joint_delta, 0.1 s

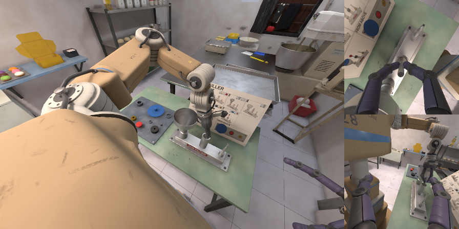R joints 77 32 -88 73 -53 70 109, 348 -72 1096, -50 85 -14, 84 52 16, 126, tips 0 -74 146, 0 74 147. L joints 101 42 -114 116 -57 -10 -148, 404 225 957, 24 -18 -95, -62 -78 -1, 4, tips 0 11 145, 0 -10 146. Torso joints 568. Base. Head 54 47. Camera 66 65 1438, 41 55 -73, 80 -59 0

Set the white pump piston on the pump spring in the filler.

L487499496495510489492496t500488495i500518492
